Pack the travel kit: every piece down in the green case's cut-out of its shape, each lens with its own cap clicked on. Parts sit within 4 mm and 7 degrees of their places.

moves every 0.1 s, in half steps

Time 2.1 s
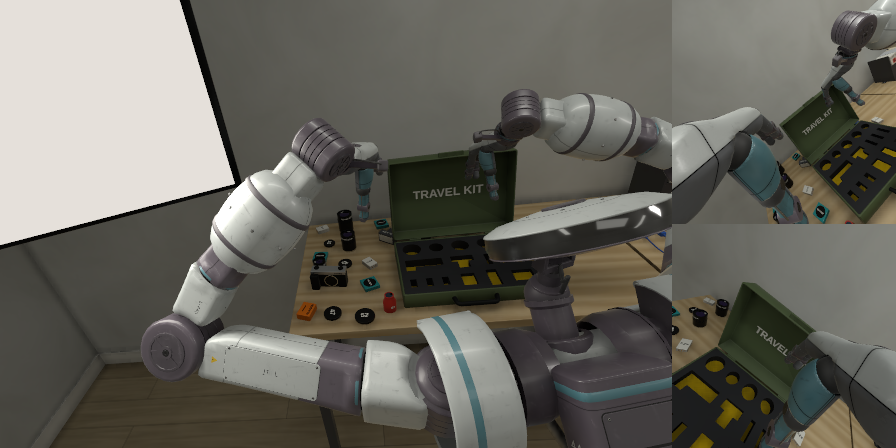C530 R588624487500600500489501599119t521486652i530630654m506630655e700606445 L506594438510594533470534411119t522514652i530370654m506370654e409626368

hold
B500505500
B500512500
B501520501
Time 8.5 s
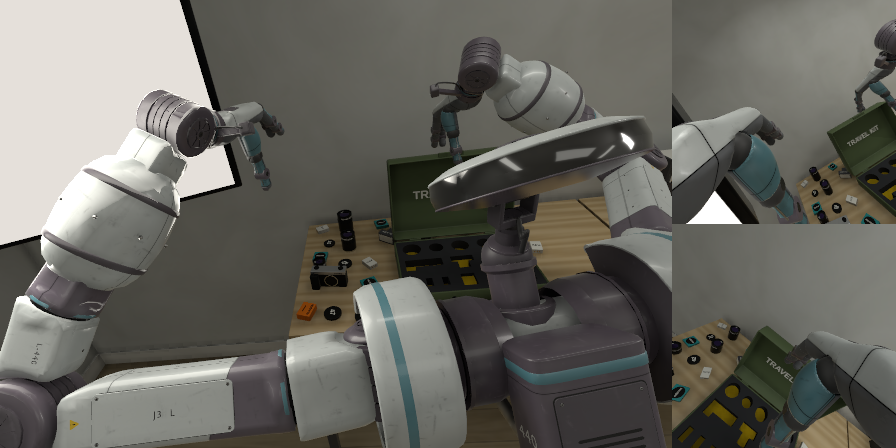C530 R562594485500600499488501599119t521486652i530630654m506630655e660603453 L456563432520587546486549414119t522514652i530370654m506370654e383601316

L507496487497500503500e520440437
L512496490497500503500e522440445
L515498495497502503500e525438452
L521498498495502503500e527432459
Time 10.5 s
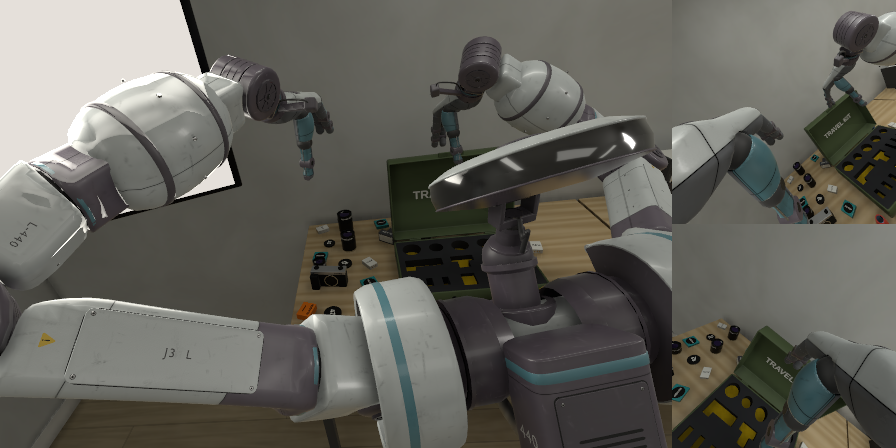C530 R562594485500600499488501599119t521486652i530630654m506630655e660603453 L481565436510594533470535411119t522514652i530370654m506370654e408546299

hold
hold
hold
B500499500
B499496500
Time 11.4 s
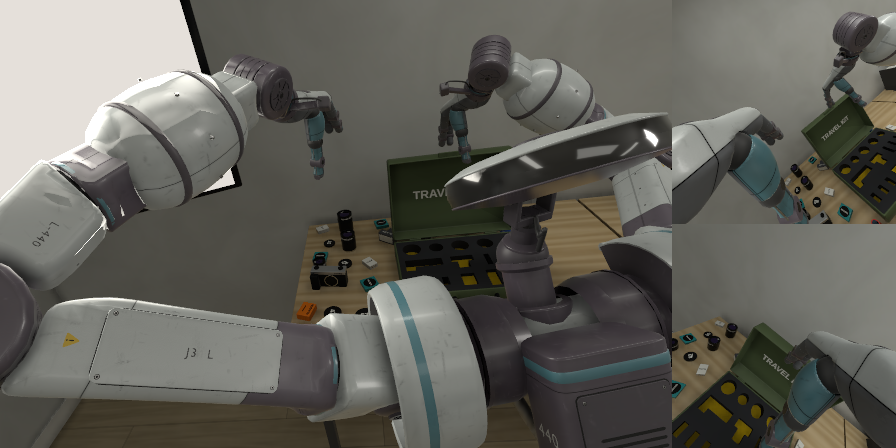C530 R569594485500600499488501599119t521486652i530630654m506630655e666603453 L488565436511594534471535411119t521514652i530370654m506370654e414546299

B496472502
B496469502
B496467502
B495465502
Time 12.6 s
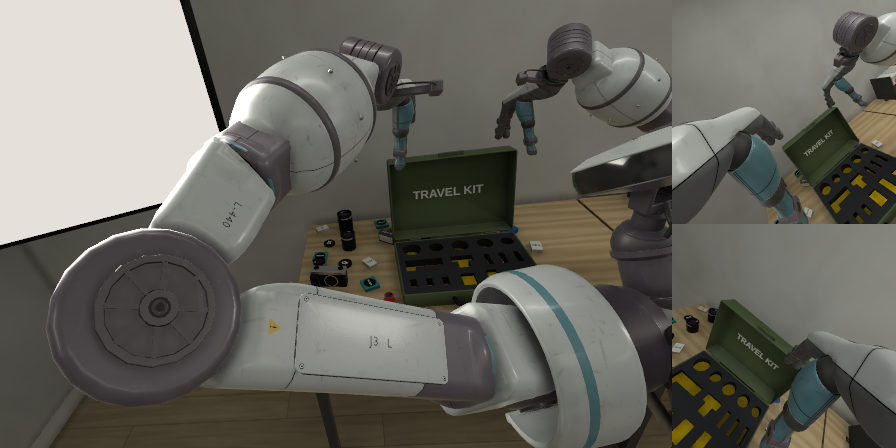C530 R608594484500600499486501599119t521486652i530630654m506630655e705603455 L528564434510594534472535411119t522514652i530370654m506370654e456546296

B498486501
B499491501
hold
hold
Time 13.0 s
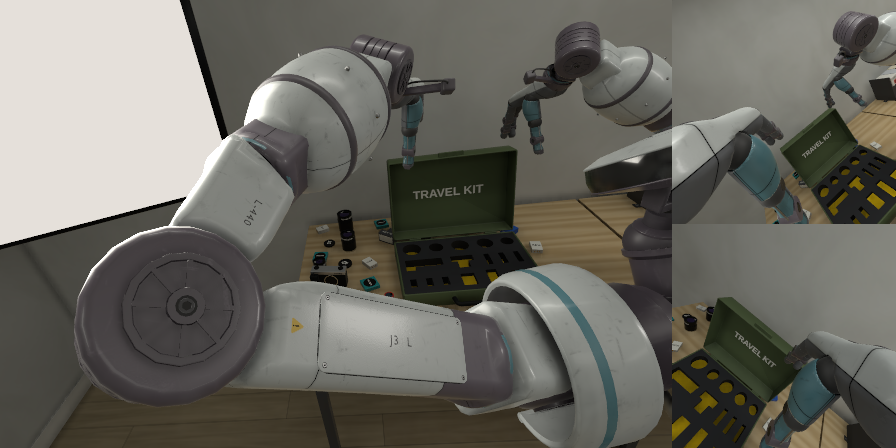C530 R611594484500600499486501599119t521486652i530630654m506630655e710603455 L531564434509594534472535410119t522514652i530370654m506370654e461546296

hold
hold
hold
hold
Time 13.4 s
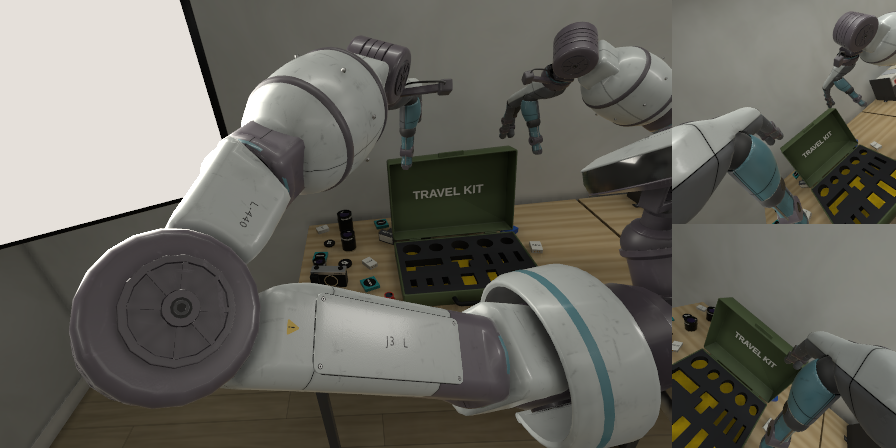C530 R610594484500600499486501599119t521486652i530630654m506630655e709603455 L530564434510594534472535411119t522514652i530370654m506370654e460546296

hold
L496500499
L492500500
L488498499502500498500
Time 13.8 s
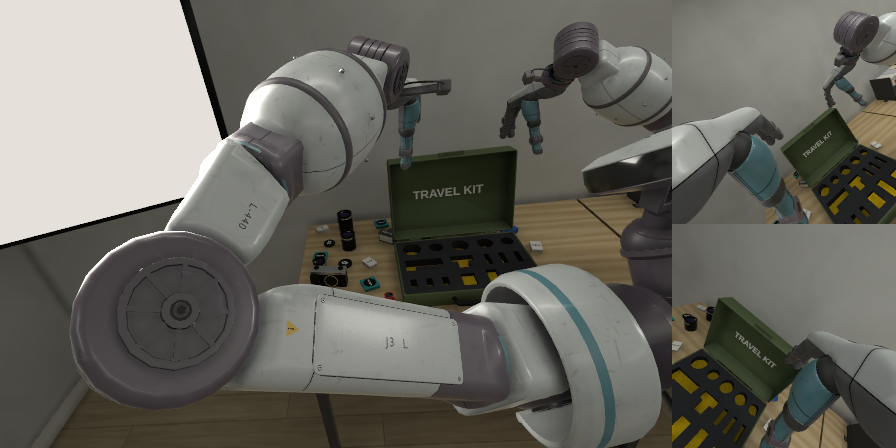C530 R610594484500600499486501599119t521486652i530630654m506630655e709603455 L529564434510594534472535411119t521514652i530370654m506370654e460547296

L485498501503500497500
L480498500505498497500e492518492
L475498501505498497500e492520488
L471498500505500497500e488526491
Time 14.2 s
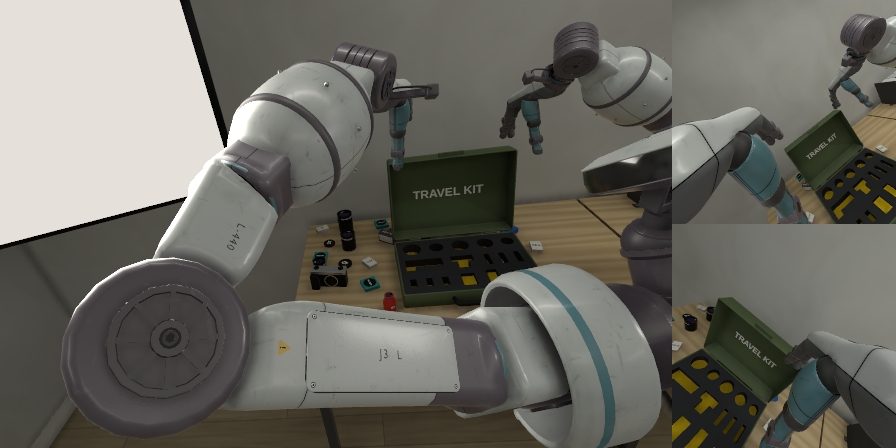C530 R610594484500600499486501599119t521486652i530630654m506630655e709603455 L525564434512592537474539412119t522514652i530370654m506370654e457551294

L467498499505500495500
L465498501505498495500
L463502502507498495500
L462502504507500495500e479544493
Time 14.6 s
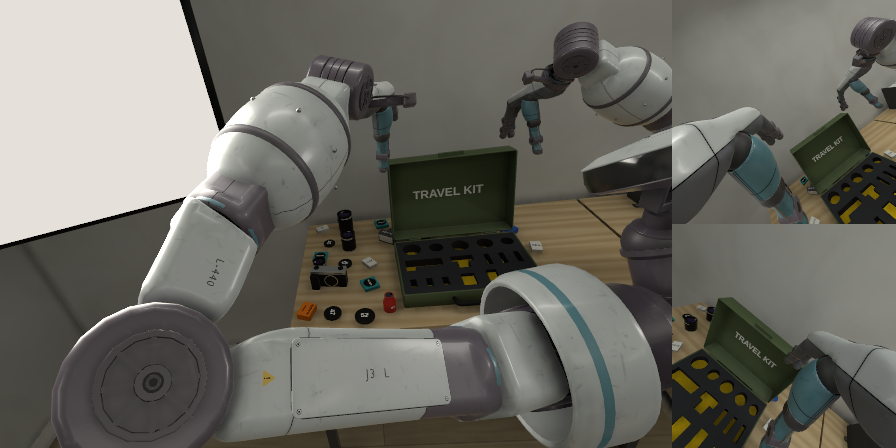C530 R610594484500600499486501599119t521486652i530630654m506630655e709603455 L517564435516589542476545414119t522514652i530370654m506370654e453560293

L460504504508500493500e480546496
L460506506508500493500
L461508508507502495500
L463512510507502495500
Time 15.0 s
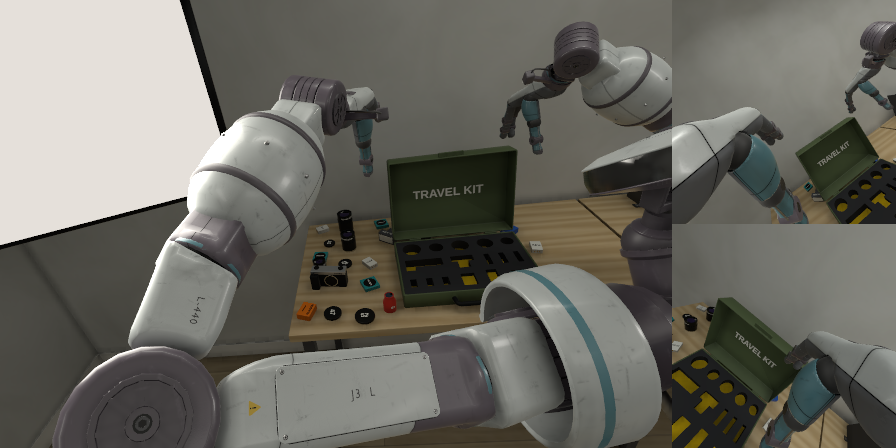C530 R610594484500600499486501599119t521486652i530630654m506630655e709603455 L509565436521586547477551417119t521514652i530370654m506370654e447572293

L466516513508502493500
L472516516508502493500e476558517
L475516521507504495500e474560527
L480520524509506496500e475564531
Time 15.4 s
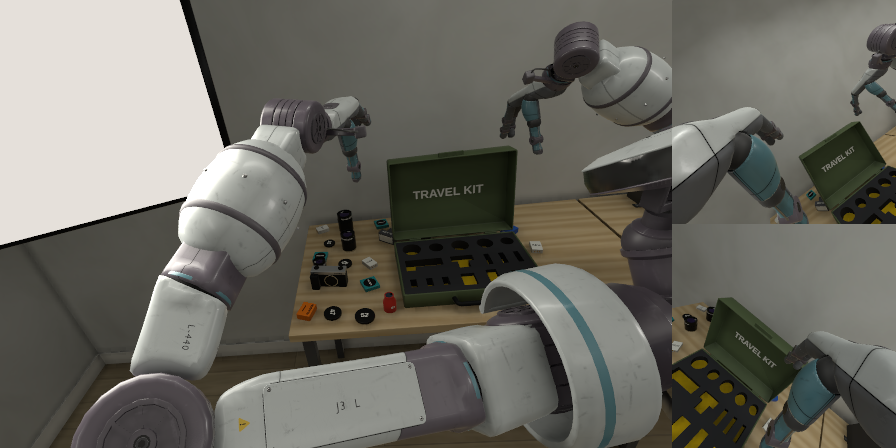C530 R610594484500600499486501599119t521486652i530630654m506630655e709603455 L503568441526582551478557421119t521514652i530370654m506370654e442585297

L485522530509506496500e477560538
L493522531507508497500e478556544
L501522535506508499500e480552547
L508522539506508499500e480552553
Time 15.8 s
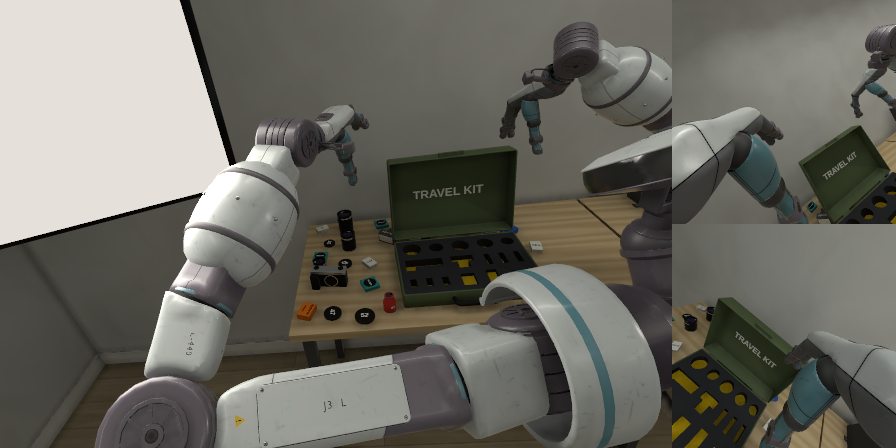C530 R610594484500600499486501599119t521486652i530630654m506630655e709603455 L502573448531578554474562426119t521514652i530370654m506370654e437598306

L516522540506510499500e483548560
L521520544508512502500e486538563
L529520545507512504500
L537516547507512504500
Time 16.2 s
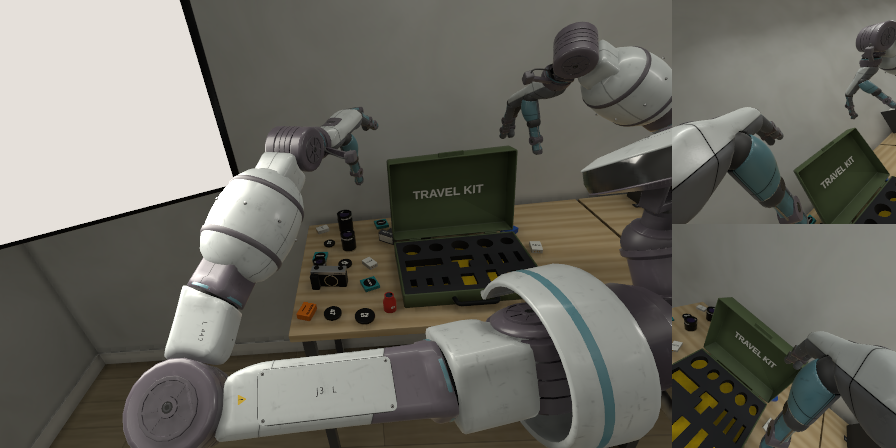C530 R610594484500600499486501599119t521486652i530630654m506630655e709603455 L508577458535576555467565432119t521514652i530370654m506370654e434607320

Re500500502 L545514547507512506500e494524574
Re500500502 L549514546507512508500e498514573
L556514545505512507500e498506575
L558518543499512506500e503500580
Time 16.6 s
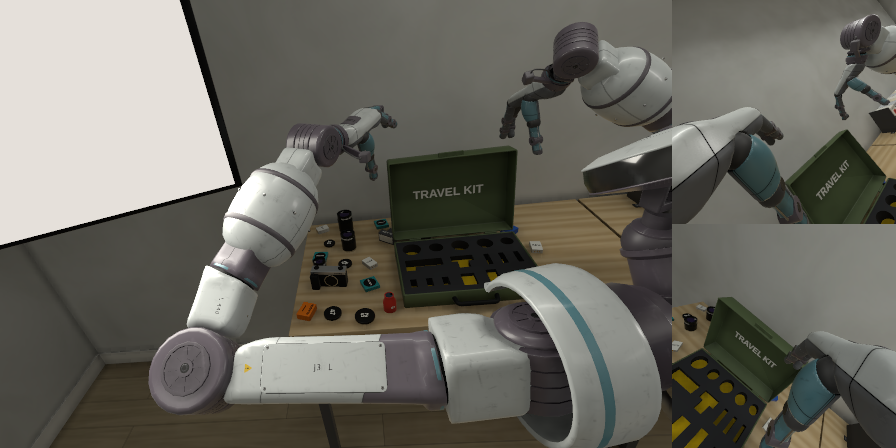C530 R610594484500600499486501599119t521486652i530630654m506630655e709603455 L519580467537576554457565438119t521514652i530370654m506370654e433611337

L560522544489510506500e506494585
L560530542481504504500e510490586
L557534539474498505500e514486587
L550534535471494504500e517480581
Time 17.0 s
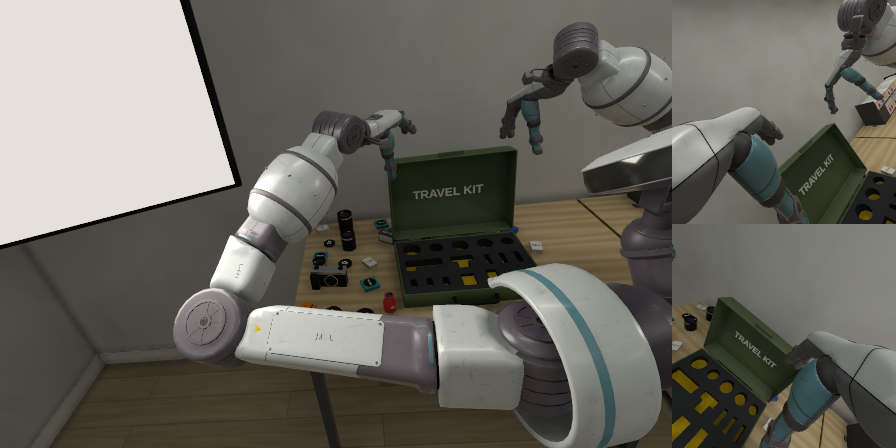C530 R610594485500600499486501599119t521486652i530630654m506630655e709603455 L532587476535585540454553429119t522514652i530370654m506370654e436609356

L544530532469490503500e519480580
L541528529470486506500e521476574
L539526527474484509500e524474571
Re502496498 L535518526478484507500e525468563
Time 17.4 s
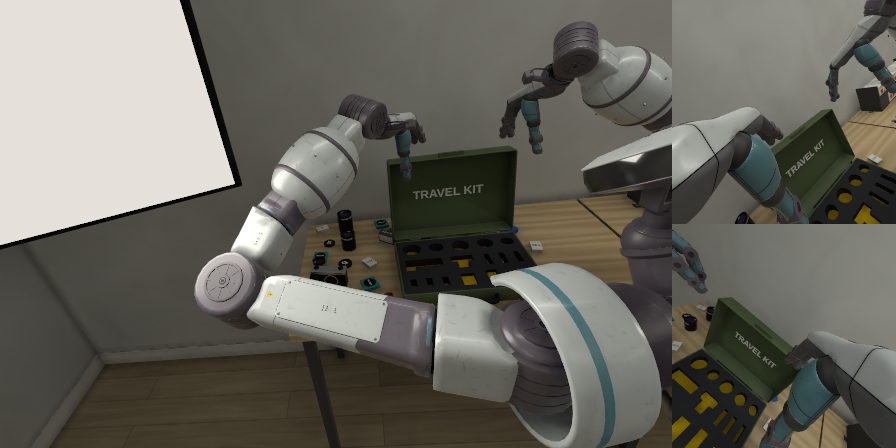C530 R610593485500600499486501599119t521486652i530630654m506630655e709603455 L540593482528593524460534415119t522514652i530370654m506370654e441604372

L532516523480484508500e525472557
L528514520484484509500e527468553
L526510520486482509500
L521508517488482510500
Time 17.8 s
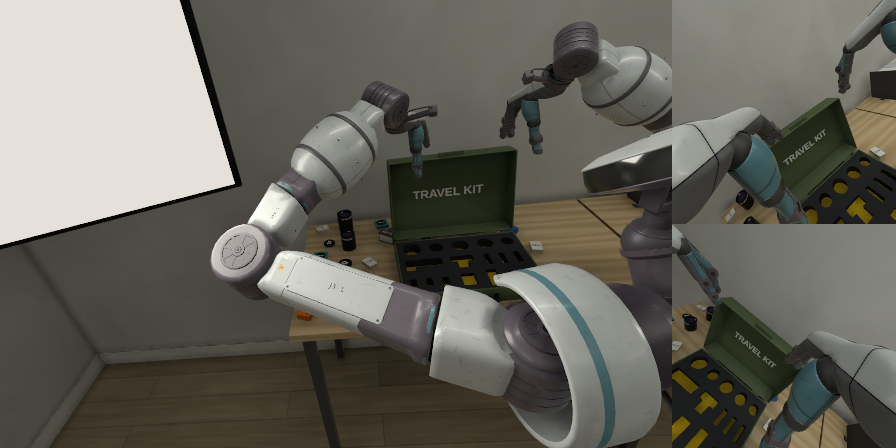C530 R610594484500600499486501599119t521486652i530630654m506630655e709603455 L546596486520597515471520407119t522514652i530370654m506370654e446597384

L519506514490484508500
L516504512492486508500e520472529
L512502511494488507500e516472520
L510500508497490505500
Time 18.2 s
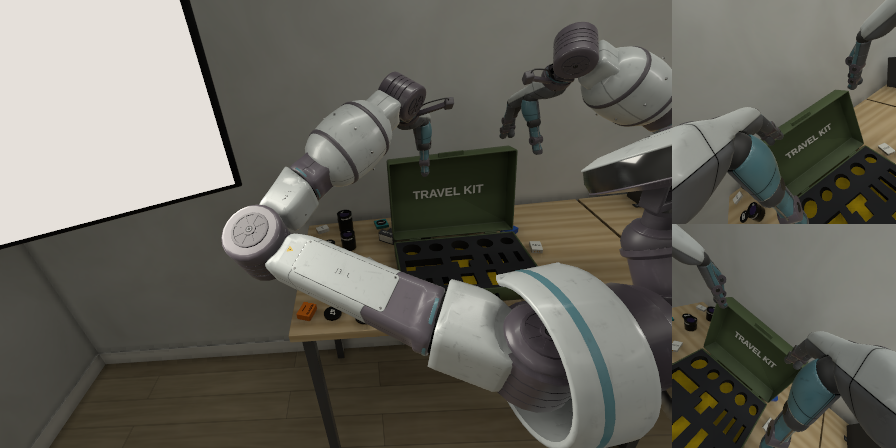C530 R610594484500600499486501599119t521486652i530630654m506630655e709603455 L549597488513599511480513403119t521514652i530370654m506370654e451591391

L508500508497490505500
L507500506497492503500
L505500503500496502500
L502500502500498502500
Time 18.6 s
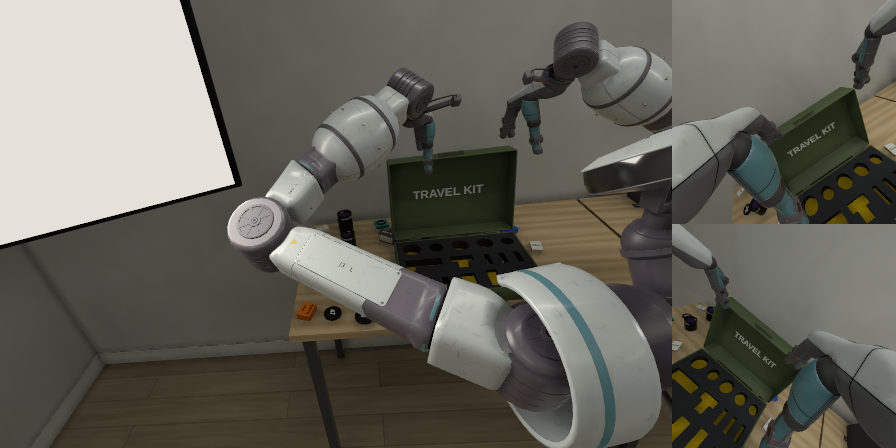C530 R610594485500600499486501599119t521486652i530630654m506630655e709603455 L550597490511599510484512402119t522514652i530370654m506370654e453589394

hold
hold
L494490507498500498500t500499500i500501500m500501500
L488482520495498493500t500496501i500504501m500504500
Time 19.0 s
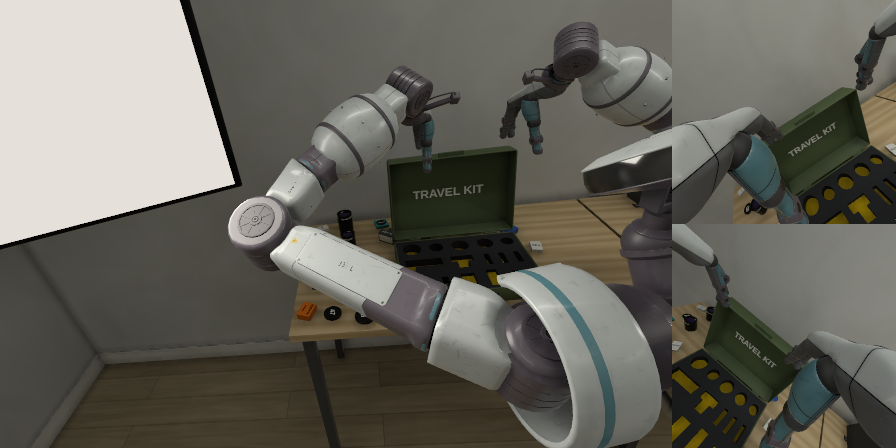C530 R610594484500600499486501599119t521486652i530630654m506630655e709603455 L549596491511599509485511402119t522513652i530371654m506370654e454589395

L472488543491496484500t500496501i500505501m500505500
L455504566487496475500t500495501i500505501m500505500e499520506
L440518589485494466500t500494501i500503501m500501500
L431528602484492462500t500489502i500506501m500502500
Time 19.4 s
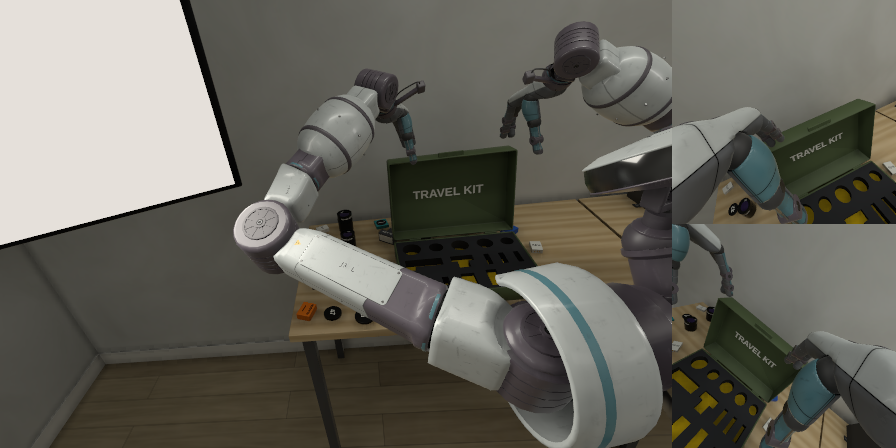C530 R610593484500600499486501599119t521486652i530630654m506630655e709603455 L540597506532595499490502401110t522506653i530377655m506375654e455593397

L428536605482490459500t500498500i500501500m500501500
L428536605483490457500t500502499i500499499m500502500e519540537
L430540604485490458500i500497499e526540542
L436546597488490461500e529544545
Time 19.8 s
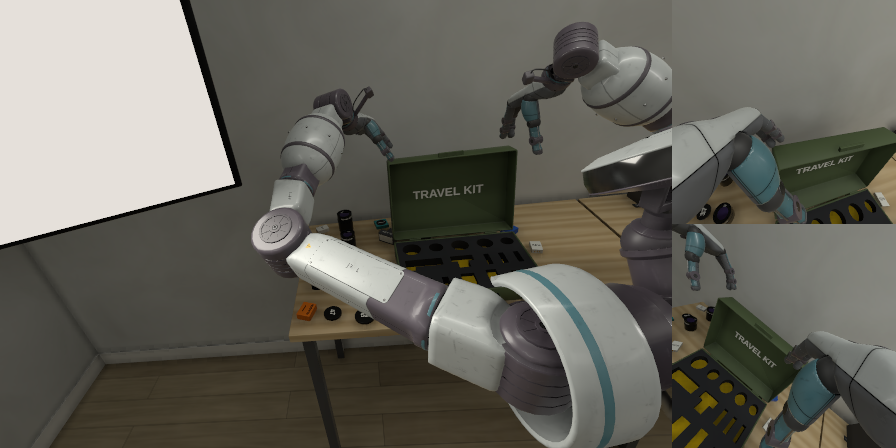C530 R610593484500600499486501599119t521486652i530630654m506630655e709603455 L526604529560579489495491401109t522506653i530377655m506377654e459602406

L458558573492492470500e523542536
L484568546494494480500
L514560519498496489500
L535552499
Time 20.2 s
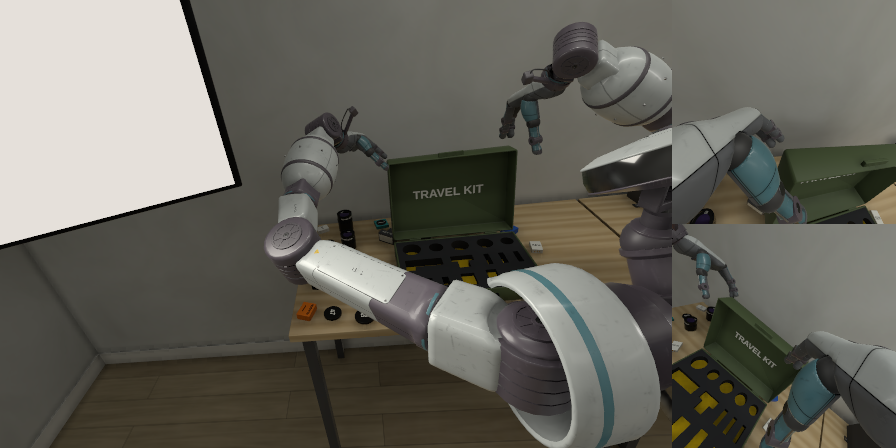C530 R610594485500600499486501599119t521486652i530630654m506630655e709603455 L525617537571570488496487401110t522507653i530377655m506377654e463611411

L537538492
L528528494
L519518496
L511514496
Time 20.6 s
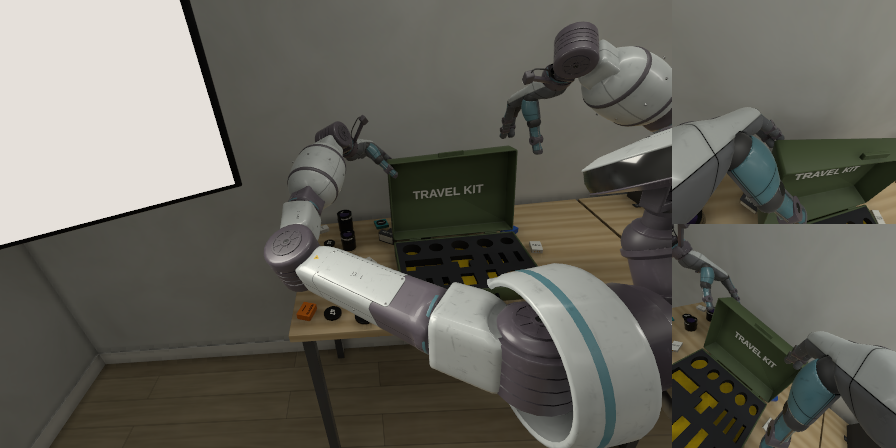C530 R610594484500600499486501599119t521486652i530630654m506630655e709603455 L530623536570570489497488401110t522507653i530377655m506377654e462615410

L506506489502502498500
L501500476509502498500
L500496453515504495500e460512448
L498496432522506493500
